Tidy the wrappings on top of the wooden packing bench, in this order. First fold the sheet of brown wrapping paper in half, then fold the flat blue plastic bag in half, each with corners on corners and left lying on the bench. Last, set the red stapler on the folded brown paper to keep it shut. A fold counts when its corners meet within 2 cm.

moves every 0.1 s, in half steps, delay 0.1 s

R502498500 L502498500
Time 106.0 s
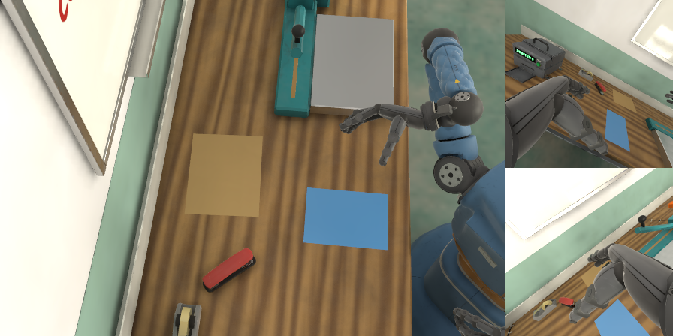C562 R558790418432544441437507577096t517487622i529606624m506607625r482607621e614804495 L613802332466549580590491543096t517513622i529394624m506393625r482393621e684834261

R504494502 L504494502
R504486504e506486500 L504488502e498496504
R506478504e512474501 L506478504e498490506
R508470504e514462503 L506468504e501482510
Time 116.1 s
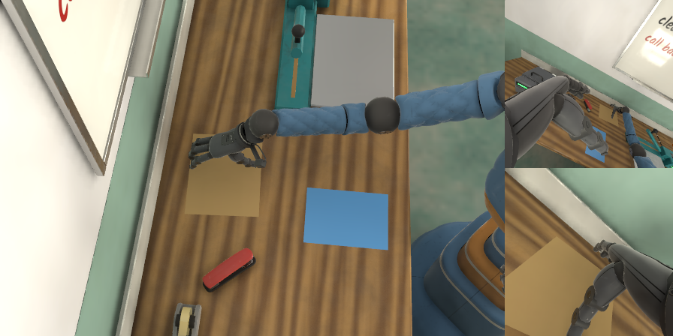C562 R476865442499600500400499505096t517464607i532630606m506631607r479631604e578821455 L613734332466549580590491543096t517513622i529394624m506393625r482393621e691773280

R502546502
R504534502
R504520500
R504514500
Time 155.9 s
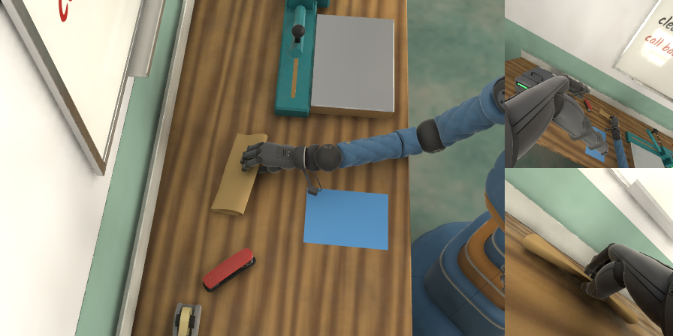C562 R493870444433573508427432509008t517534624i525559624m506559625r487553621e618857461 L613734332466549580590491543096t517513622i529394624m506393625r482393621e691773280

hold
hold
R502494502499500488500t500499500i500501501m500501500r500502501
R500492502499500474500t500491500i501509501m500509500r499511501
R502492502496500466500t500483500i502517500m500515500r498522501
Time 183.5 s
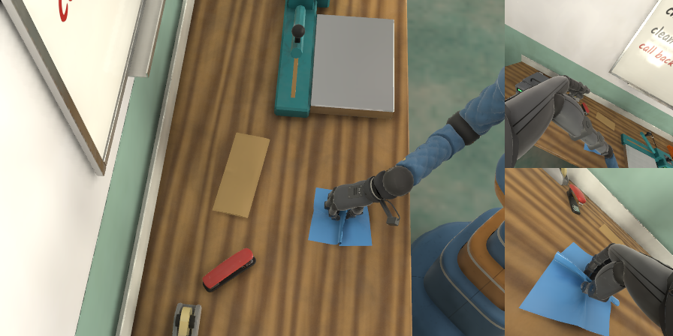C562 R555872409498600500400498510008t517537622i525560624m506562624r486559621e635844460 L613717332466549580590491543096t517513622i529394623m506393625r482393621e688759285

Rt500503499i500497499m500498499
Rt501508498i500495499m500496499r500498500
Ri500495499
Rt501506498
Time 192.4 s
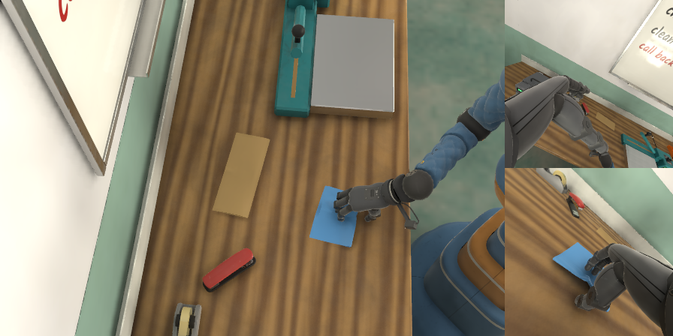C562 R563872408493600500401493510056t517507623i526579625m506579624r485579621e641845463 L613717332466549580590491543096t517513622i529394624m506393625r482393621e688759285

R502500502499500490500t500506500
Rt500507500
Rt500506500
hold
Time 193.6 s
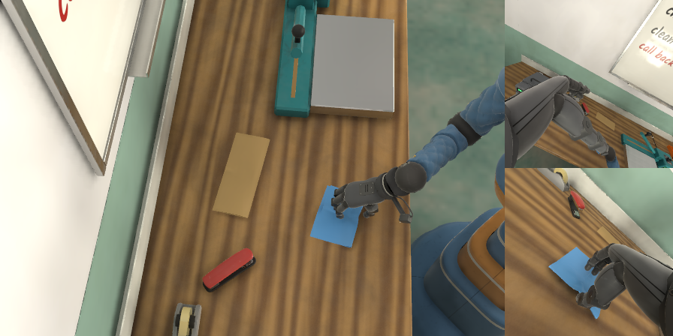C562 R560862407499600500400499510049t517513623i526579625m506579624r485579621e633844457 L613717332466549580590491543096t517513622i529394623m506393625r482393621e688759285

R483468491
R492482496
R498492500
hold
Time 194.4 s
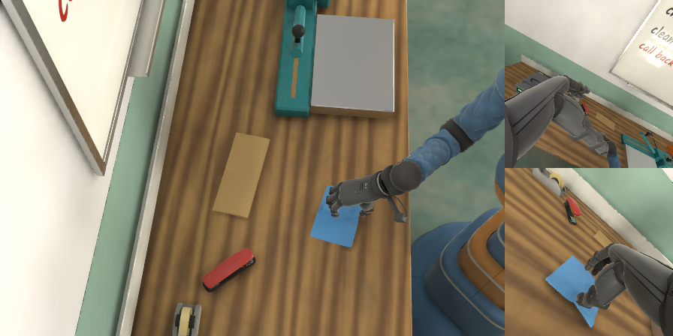C562 R559858405503600499401503515049t517514623i526579625m506579624r485579621e631844453 L613717332466549580590491543096t517513622i529394623m506393625r482393621e688759285

R532510504497518490500e496498508
R532510506497520488500e502502498
R532510504497520488500
R530512504497518490500
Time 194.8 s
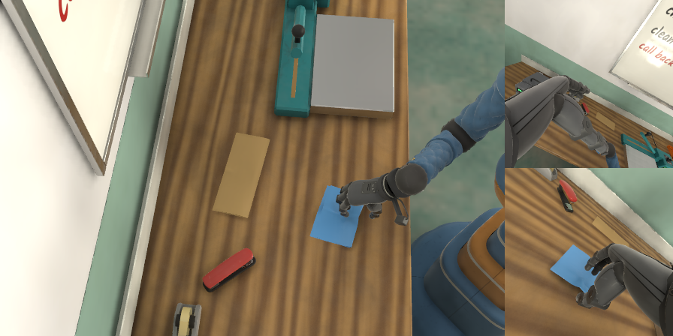C562 R566860406510599496405511529049t517514623i526579625m506579624r485579621e632844453 L613717332466549580590491543096t517513622i529394623m506393625r482393621e688759285

R526516505498516492500
R518520501500510494500
R512524499
R508524500
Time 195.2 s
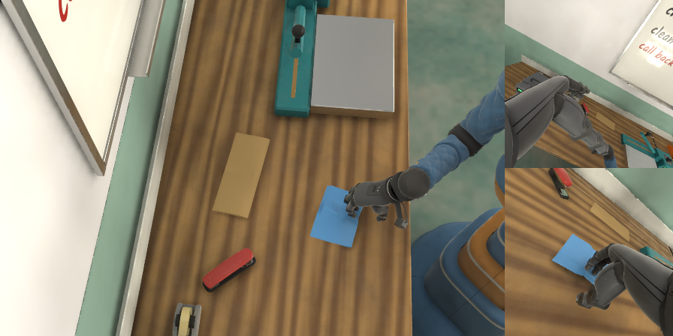C562 R570865406515599495408516536049t517514623i526579625m506579624r485579621e636845452 L613717332466549580590491543096t517513622i529394624m506393625r482393621e688759285

R506524500
R504524500e503500512
R504522500e497498516
R502512502e499498510
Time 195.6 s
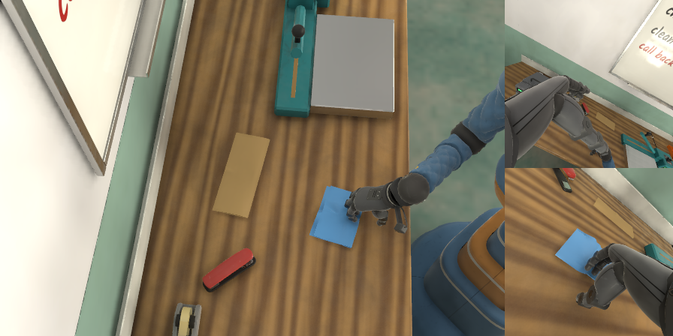C562 R571871406515599495408515536049t517514623i526579625m506579624r485579621e637846454 L613717332466549580590491543096t517513622i529394624m506393625r482393621e688759285

R502500502e496500502
R502484502e484498505 L502498500
R500468500e476496501
R494456498e474494491
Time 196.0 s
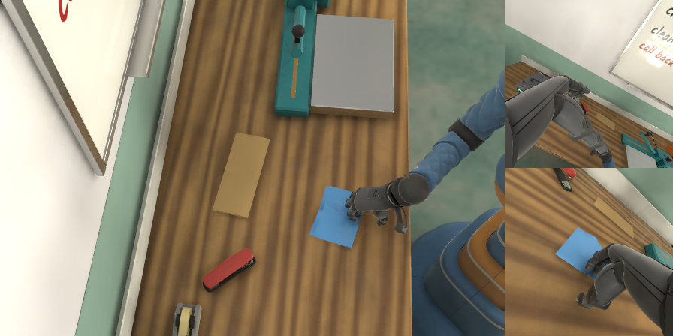C562 R571868406514599495408515536049t517514623i526579625m506579624r485579621e635845455 L613717332466549580590491543096t517513622i529394623m506393625r482393621e688759285

R492454498e473494483
R490452497e471494482
R490458497
R494474498
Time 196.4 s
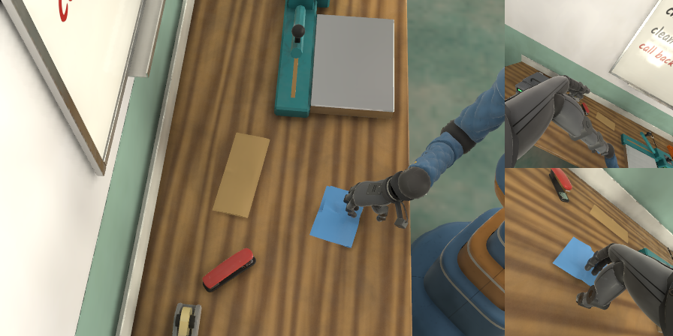C562 R568859405514599495408515536049t517514623i526579625m506579624r485579621e629844452 L613717332466549580590491543096t517513622i529394624m506393625r482393621e688759285

hold
hold
hold
R484486495496504506500t500495500i501506500m500506500r499506500
R463472488491510513500t500489500i501512500m500511500r499512500
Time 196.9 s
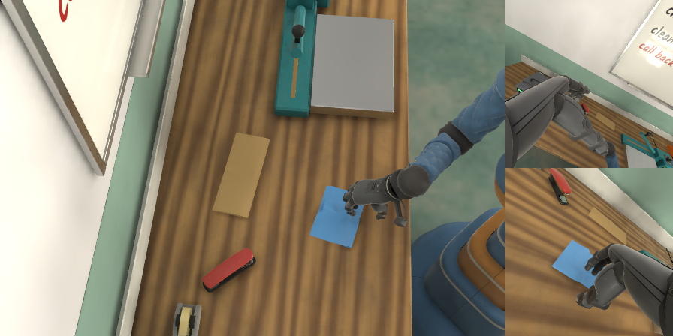C562 R568857405514599494408515536050t517513623i526579625m506580624r485579621e628843451 L613717332466549580590491543096t517513622i529394623m506393625r482393621e688759285

R443460483487514517500t500489500m500511500r499511500
R433454480487516521500
R427450478485516523500
R425450478485518525500
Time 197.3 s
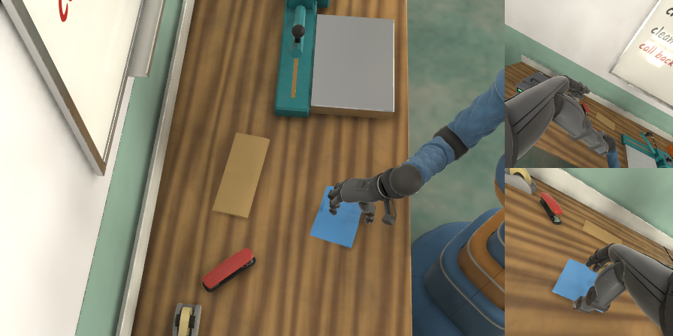C562 R554849400499599484411506545072t517502623i528591625m506591625r483591621e621841445 L613717332466549580590491543096t517513622i529394623m506393625r482393621e688759285

R423452476483518525500e461478474
R423456476483518525500e455476482
R423460476483518525500e455474488
R423464476483518525500e461474482
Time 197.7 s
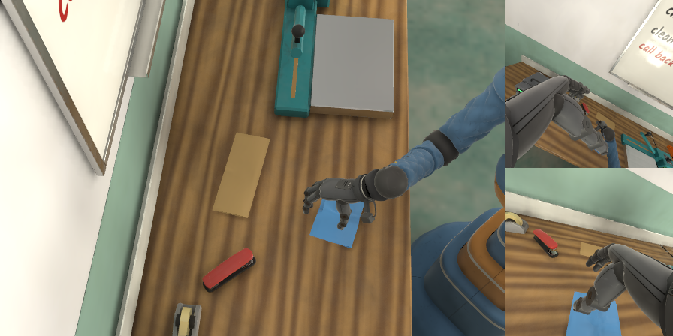C562 R535839395479594474418497557073t517502623i528591625m506591625r483591621e612836440 L613717332466549580590491543096t517513622i529394624m506393625r482393621e688759285

R423468476483518525500e469476474
R422472474483518525500e474478467
R422476474485518527500e474476465
R423478476485518527500e474472465
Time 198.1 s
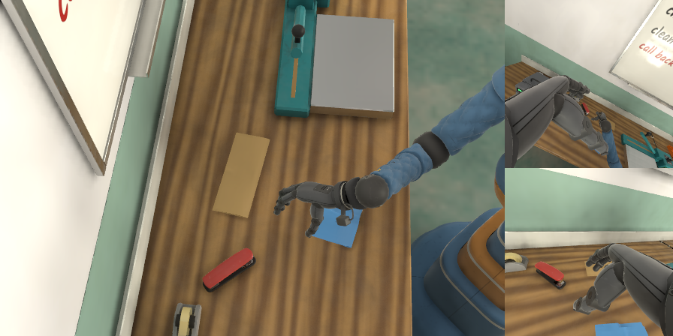C562 R516833389458585468428490568073t517502623i528591625m506591625r483591621e606830434 L613717332466549580590491543096t517513622i529394624m506393625r482393621e688759285

R426478474483518525500e470466470
R433478476485516523500e461460478
R445482483489514519500e467466484
R463488490491510513500
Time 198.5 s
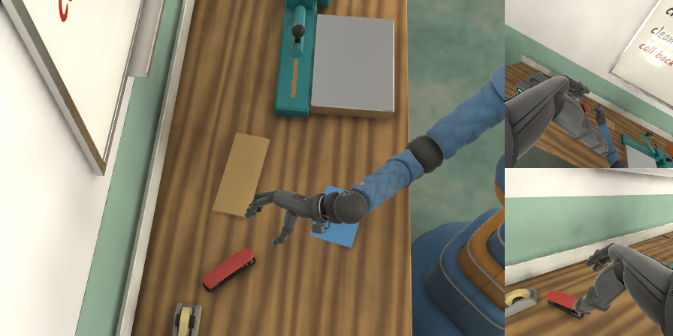C562 R499828383440572466439486578073t517502623i528591625m506591625r483591621e598823429 L613717332466549580590491543096t517513622i529394624m506393625r482393621e688759285

R484492495
hold
hold
hold
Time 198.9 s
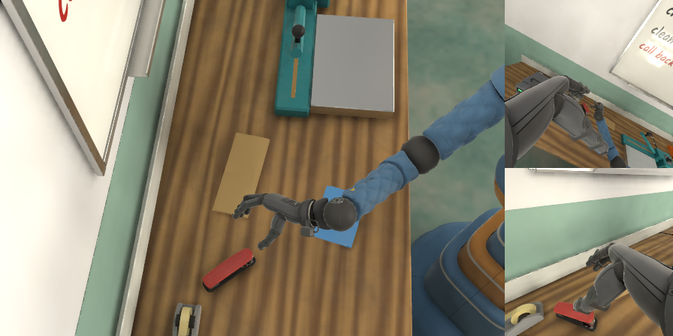C562 R495827382436569466442486581073t517502623i528591625m506591625r483591621e597822428 L613717332466549580590491543096t517513622i529394623m506393625r482393621e688759285

R502500500
R502508500e507510484 L502508500e496512500
R502522500e516530471 L502524500e492528500
R502540500e520546467 L502540500e490544499
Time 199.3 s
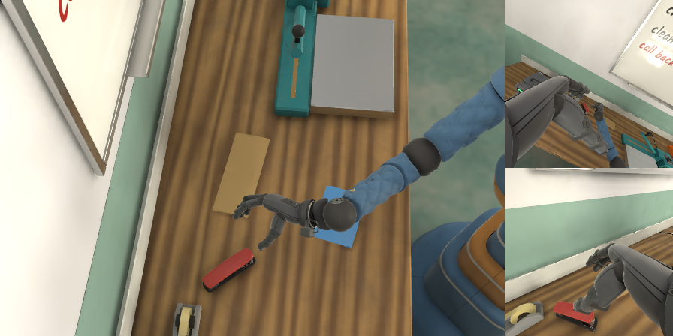C562 R495830382436569466442487580073t517502623i528591625m506591625r483591621e599825425 L613720332466549580590491543096t517513622i529394624m506393625r482393621e687762285

R502550500e520550469 L500548500e490554497
R502546502e515548473 L500546500e490550497
R502538502e511546477 L504540502500500500500e490546497
R502538502e509546477 L504538504e490544497
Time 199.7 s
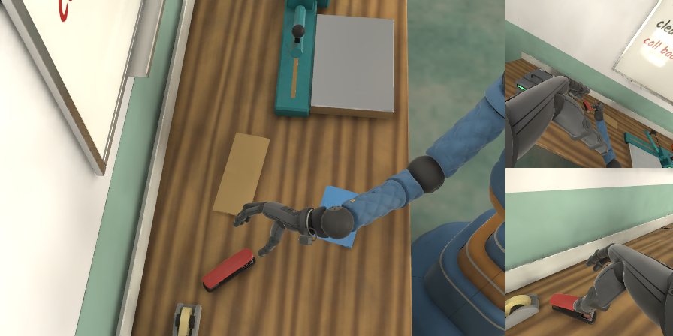C562 R495841382436569466442486580073t517502623i528591625m506591625r483591621e603836420 L613730331466549580590491543096t517513622i529394623m506393625r482393621e685773284

R502538502e511546475 L504538504e490544497
R502534502e511544473 L504536502e490542497
R504524502e508540470 L504526502e488534497
Re508524472 L504512504e490518499
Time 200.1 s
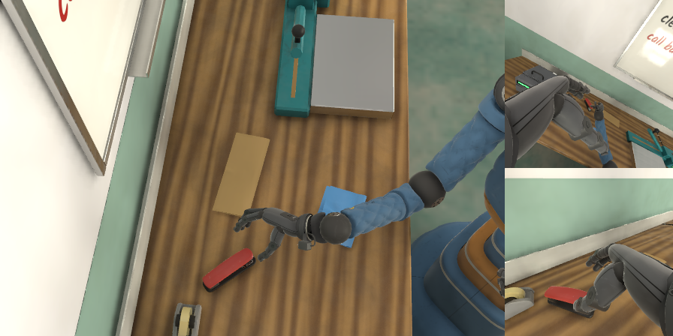C562 R495849382436569466442486580073t517502623i528591625m506591625r483591621e606847414 L613739331466549580590491543096t517513622i529394623m506393625r482393621e683782283

hold
L506496504
hold
hold
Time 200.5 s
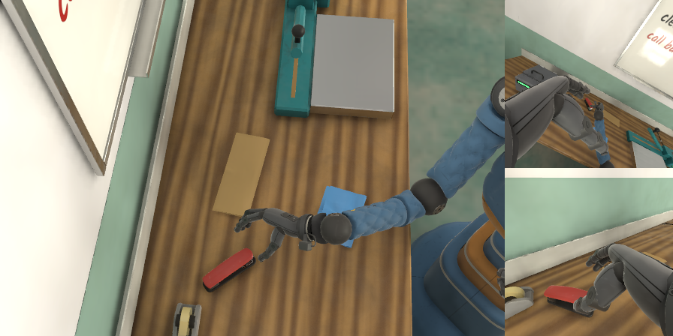C562 R496849382436569466442486581073t517502623i528591625m506591625r483591621e607848412 L614739332466549580590491543096t517513622i529394623m506393625r482393621e683782283

R485512489t500502500m500499500
R471524478500502502500t500506500i500496500m500495500r500496500e466480508
R465528474e451472517
R463530476m500496500r500496500e449464515
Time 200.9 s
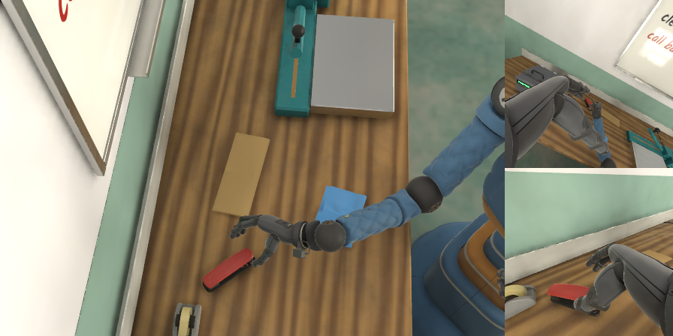C562 R490854378435569467443486581065t517506623i527588625m506588625r484588621e601844414 L613739331466549580590491543096t517513622i529394623m506393625r482393621e683783283

R469526480t500504500m500499500r500497500e456462506
R477524485t501512500i500494500m500497500e470466496
R481522487500500500500t500502500i500499500m500499500e477468487
R483520487t500497500i500500499
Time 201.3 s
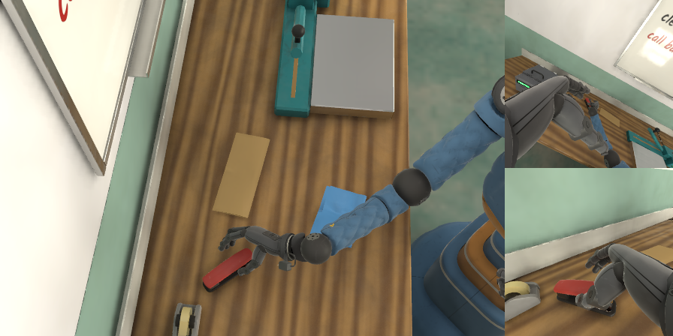C562 R483860374435569467443486581054t517514624i527584625m506585625r484586621e594837414 L613739332466549580590491543096t517513622i529394623m506393625r482393621e683782283

R485518489i500501500
R487516491
R494510494
hold
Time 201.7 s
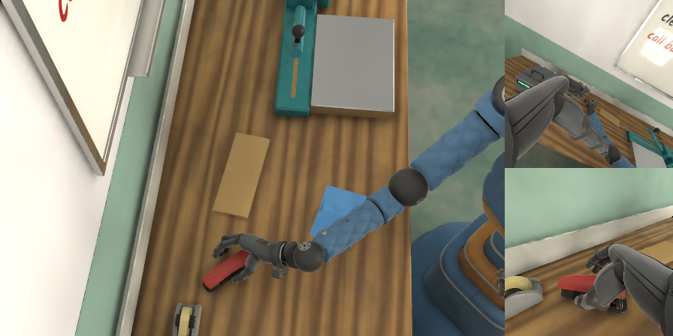C562 R480864372435569467443485581060t517508624i527585625m506585625r484586621e590831411 L613739332466549580590491543096t517513622i529394623m506393625r482393621e683782283

hold
hold
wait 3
R506496504
hold
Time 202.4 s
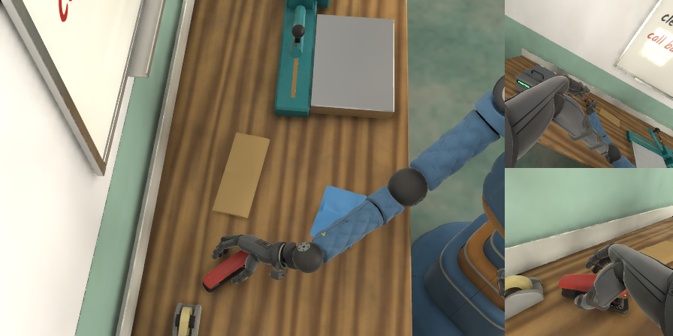C562 R480864372435569467443486581060t517508624i527585625m506585625r484586621e591832411 L613739332466549580590491543096t517513622i529394624m506393625r482393621e683782283

hold
hold
Rt500506500i500496500m500495500r500495500
hold
Ri500496500m500495500r500495500
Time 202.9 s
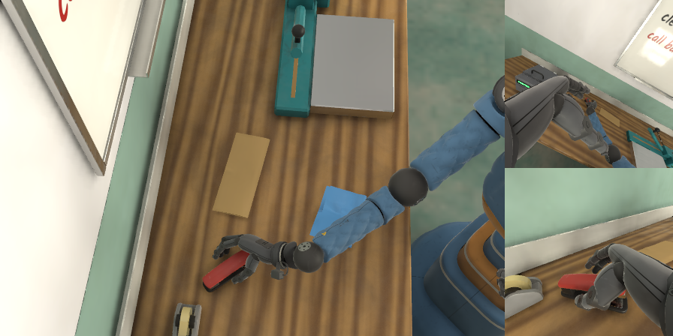C562 R480864372435569467443486581056t517511624i527583625m506583625r484583621e591832411 L613739332466549580590491543096t517513622i529394623m506393625r482393621e683782283

Rt500504500i500495500m500495500r500495500
Rt500504500i500495500m500495500r500495500
Ri500495500m500495500r500495500
Rt500504500i499494500m500495500r500495500
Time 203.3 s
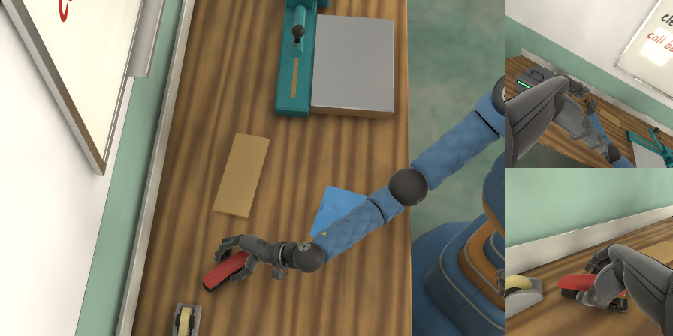C562 R480864372435569467443486581044t517516624i526577625m506577625r485577621e591832411 L613739332466549580590491543096t517513622i529394623m506393625r482393621e683782283

Rt500504500i499494500m500495500r500495500
Rt500504500i499494500m500495500r501494500
Rt500504500i499494500m500495500r501494500
Rt500499500i499494500m500495500r501494500
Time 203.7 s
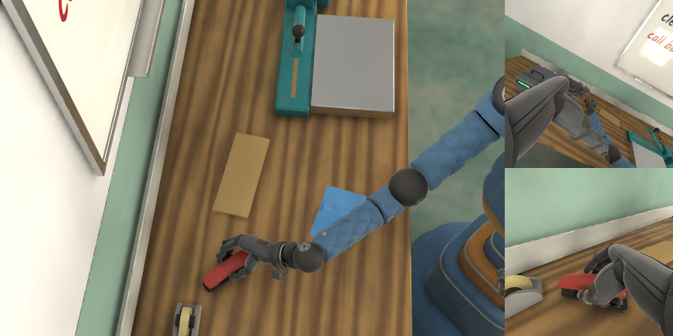C562 R480864372435569467443486581034t517520624i526570625m506570625r485569621e591832411 L613739332466549580590491543096t517513622i529394623m506393625r482393621e683782283

Ri500498500m500495500r501494500
R504496502i500499499m500498500r501494500
Rt501517497i499490497m500497499
Rt503531491i499482494m500494497
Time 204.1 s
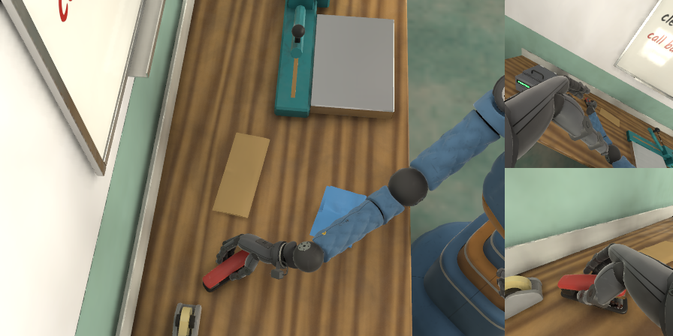C562 R480864372435569467443486581031t517520624i525568625m506567625r486562621e591832411 L613739332466549580590491543096t517513622i529394623m506393625r482393621e683782283

Rt503530492i499482495m500493497
Ri498481495m500492497r500499500
Rt503528492i498480494m500491497
Rt503529491
Rt503530490i498480493m500490496
Rt504534488i498477492m500489495
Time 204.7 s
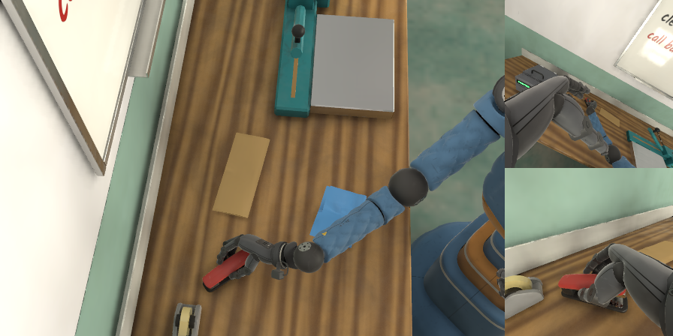C562 R480864372435569467443486581029t516522623i525568625m506567625r486560621e591832411 L613739332466549580590491543096t517513622i529394623m506393625r482393621e683782283

R504486506t505538485i498475491m500488495
R505468512
R507452518
R509446522m500487494r500495498
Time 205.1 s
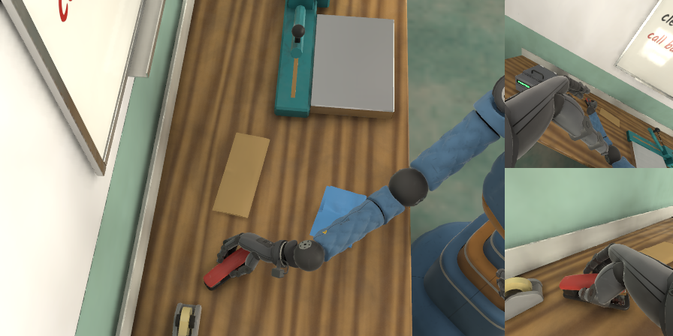C562 R481860373435569467443486581028t515523623i525568625m506567625r486561621e592835413 L613739332466549580590491543096t517513622i529394624m506393625r482393621e683782283

R508448534500496500500e500518528
R507458550500490500500e495528554
R506472570500482500500e500538574
R507486588500476500500e505544590
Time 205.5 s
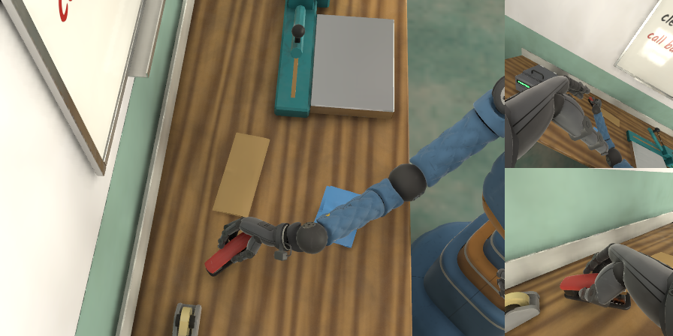C562 R482851382437569464439486578028t515523623i525567625m506567624r486559621e592842424 L613739332466549580590491543096t517513622i529394623m506393625r482393621e683782283

R507490598500472500500
R507490598500472502500t508538485i498475490m500488495r500497499
R507488598498472502500
R509490600498472500500
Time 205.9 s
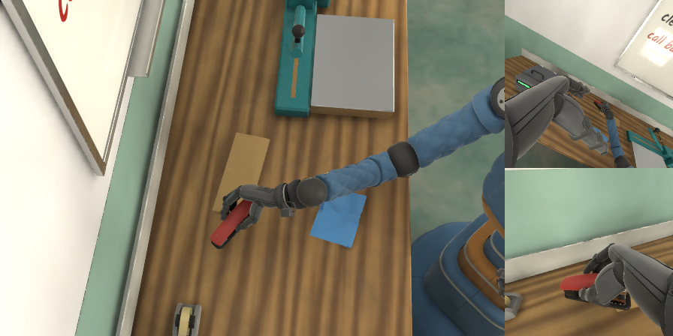C562 R484850402446569452424485564028t516523623i525567625m506567624r486559621e595849447 L613739332466549580590491543096t517513622i529394623m506393625r482393621e683782283

R507492600500472500500
R507494598500472500500r500499500e504478614
R507498590500474500500
R508506578500480500500
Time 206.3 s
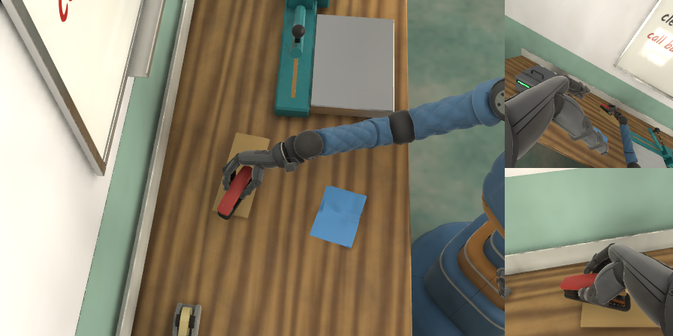C562 R485849424458569441413485546028t516523623i525567625m506567624r486559621e597845472 L613739332466549580590491543096t517513622i529394623m506393625r482393621e683782283

R508516566498484500500
R507524560498488500500
R507526554500490500500r500500499
R506526546500490500500
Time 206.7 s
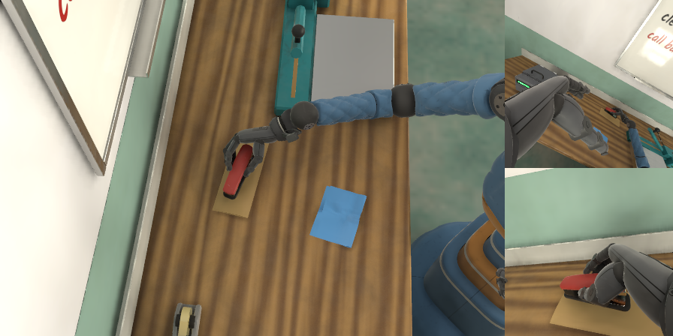C562 R487854438465569436408486536028t516523623i525567625m506567624r486559621e600842484 L613739332466549580590491543096t517513622i529394623m506393625r482393621e683783283

R504516532500494500500
R505504514r500497499
hold
hold
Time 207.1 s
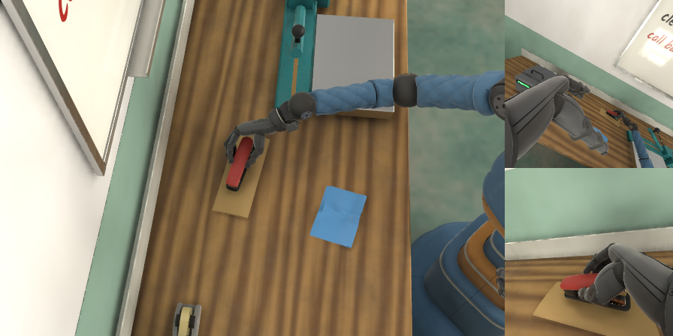C562 R487858443467569435406486532028t516523623i525567625m506567624r486559620e601840487 L613739332466549580590491543096t517513622i529394623m506393625r482393621e683783283

hold
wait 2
R502494498
hold
hold
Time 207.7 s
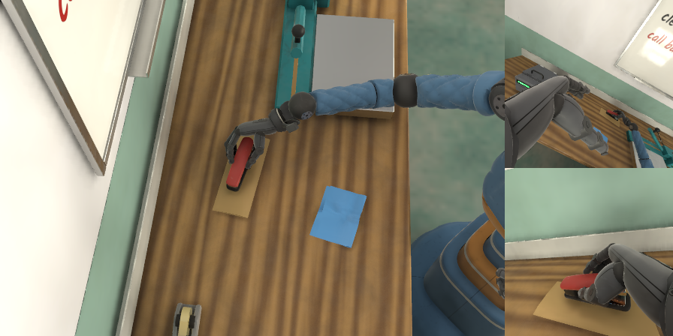C562 R487858443467569435406486532028t517523623i525567625m506567624r486558620e601840487 L613739332466549580590491543096t517513622i529394623m506393625r482393621e683783283

hold
R504506500498500500500
R504516500494500502500
R504520502494498502500
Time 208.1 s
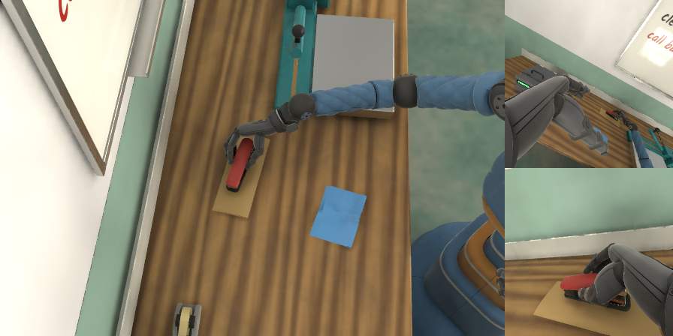C562 R487860443467567434406486532028t517523623i525567625m506567624r486558620e601841486 L613739332466549580590491543096t517513622i529394623m506393625r482393621e683783283

R502514502496498502500
R502508500498500502500
R504504500
R504502500
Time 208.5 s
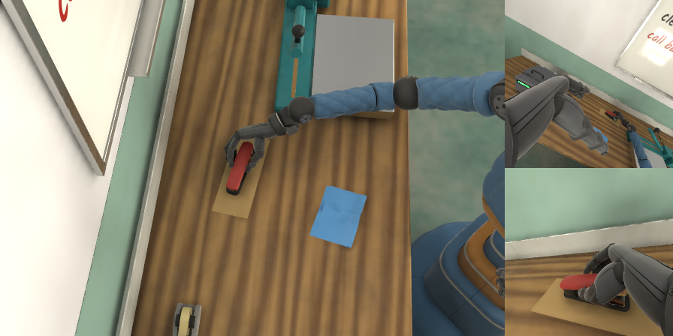C562 R487863443467566432406485532028t517523623i525567625m506567624r486558620e602842486 L613739332466549580590491543096t517513622i529394623m506393625r482393621e683783283

hold
R502500500
hold
hold
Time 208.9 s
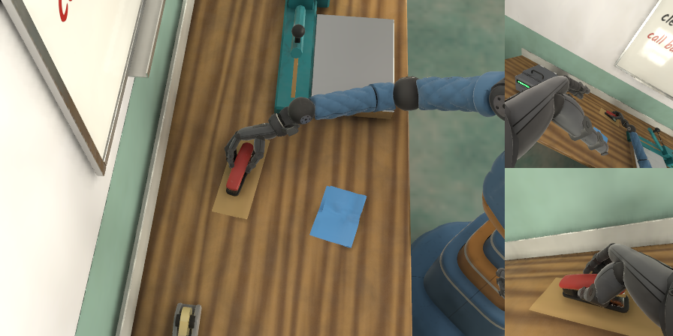C562 R487864443466565432406485532028t517523623i525567625m506567624r486558620e602842486 L613739332466549580590491543096t517513622i529394623m506393625r482393621e683783283

R504498500t504530491i498481494m500491497r500499500
Rt501511498i499493498m500497499
Rt500499500i500501500m500501500r500501500
Rt500499500i500501500
Rt500499500i500501500m500502500r500502500
Rt500498500i500502500m500502500r500503500
Rt500495500i500505500m500505500r499508500
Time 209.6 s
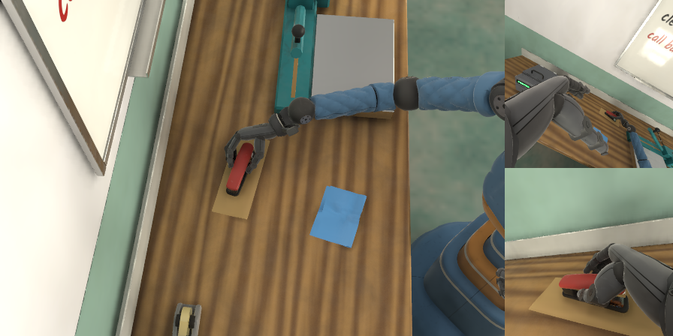C562 R487864443467566432406485532033t517520624i526570625m506569625r486560620e602842486 L613739332466549580590491543096t517513622i529394623m506393625r482393621e683783283

Rt500492499i501511499m500510499r499516500
Rt500489500i501514499m500515500r498520501
Rt500487500i501515500m500517500r499516501
Rt500488500i501512500m500514500r499516500
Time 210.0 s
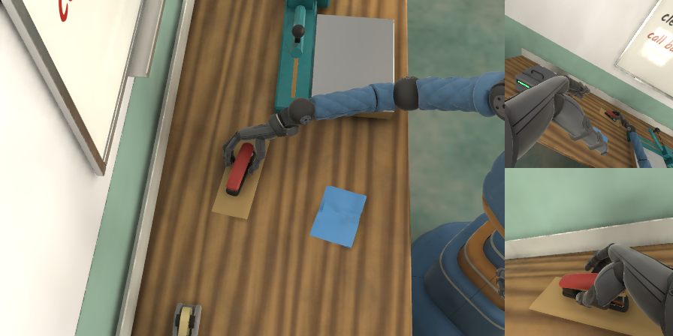C562 R487864443467566432406485532056t517510624i527583625m506582625r485579621e602842486 L613739332466549580590491543096t517513622i529394623m506393625r482393621e683783283

Rr499512500
hold
hold
hold
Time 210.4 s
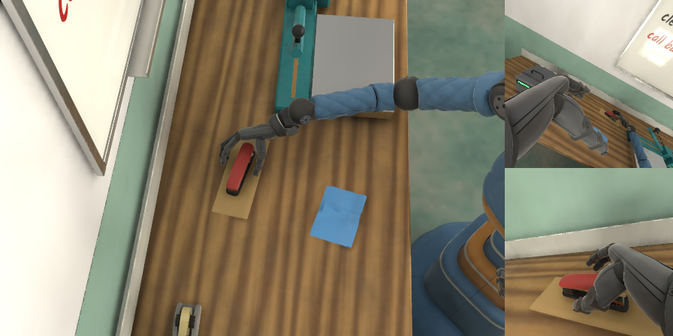C562 R487864443467566432406485532076t517500623i528592625m506593624r483593621e602842486 L613739332466549580590491543096t517513622i529394623m506393625r482393621e683783283

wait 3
R504492502
R506476508
R509458518
R511448521
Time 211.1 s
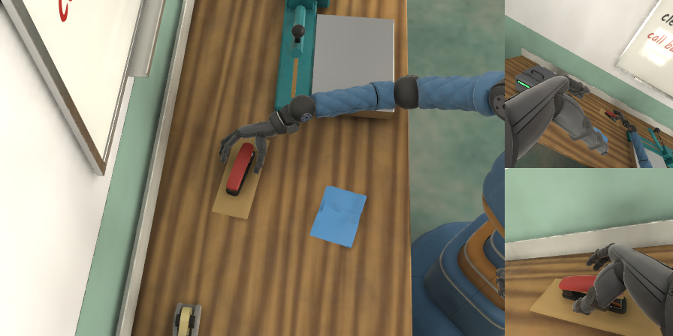C562 R488860445466566432406485532076t517500623i528592625m506593624r483593621e602841488 L613739332466549580590491543096t517513622i529394623m506393625r482393621e683783283

R513448523
R517446519500502498500
R527446513500506498500
R542442504502510498500
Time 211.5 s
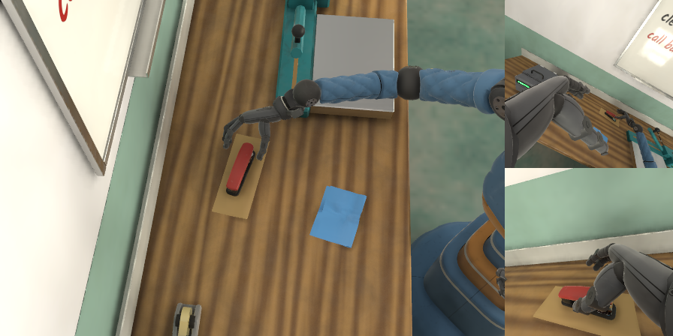C562 R491849449466566433407486534076t517500623i528592625m506593624r483593621e605839493 L613739332466549580590491543096t517513622i529394623m506393625r482393621e683783283

R556438495504514496500
R564438491504518496500
R565440488504520496500
R555450489502518496500
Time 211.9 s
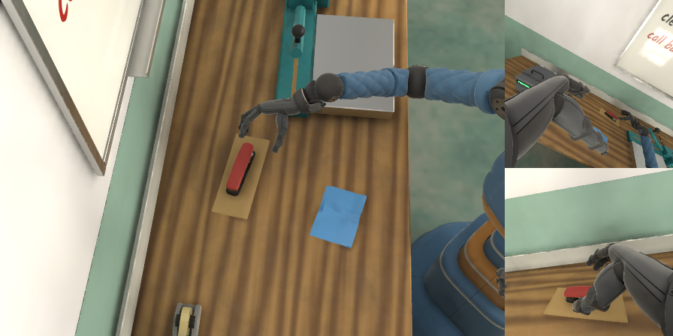C562 R504836448459569440412488546076t517500623i528592625m506593624r483593621e610842494 L613739332466549580590491543096t517513622i529394623m506393625r482393621e683783283

R542462490502512496500
R524478493502506498500
R510490497
hold
